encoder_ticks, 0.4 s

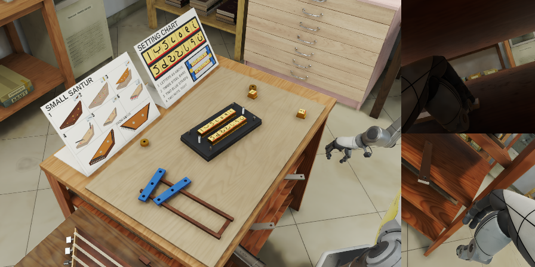R joints 32 103 -95 128 -34 -30 124, 393 -429 506, 9 1 -100, 99 8 9, 41, tips 14 23 134, 26 79 135, 7 80 135, -11 43 71. L joints 27 12 -9 63 4 -7 32, 836 251 476, 67 -30 -68, -74 -15 -66, 0, tips 22 -48 87, 18 -54 135, 7 -47 81, -11 -43 72. Torso joints 397. Base. Camera 222 919 1843, 41 -59 -70, -82 -57 0
2410,3219,970,3507,1665,1702,3459,41,14,23,134,26,79,135,7,80,135,-11,43,71,2360,2188,1946,2770,2093,1969,2411,0,22,-48,87,18,-54,135,7,-47,81,-11,-43,72,397,0,0,2048

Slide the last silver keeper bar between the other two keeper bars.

2411,3218,970,3507,1667,1702,3457,41,14,23,134,26,79,135,7,79,135,-11,43,71,2350,2184,1936,2783,2092,1968,2410,0,22,-48,87,19,-46,132,7,-47,81,-11,-43,72,396,0,0,2048
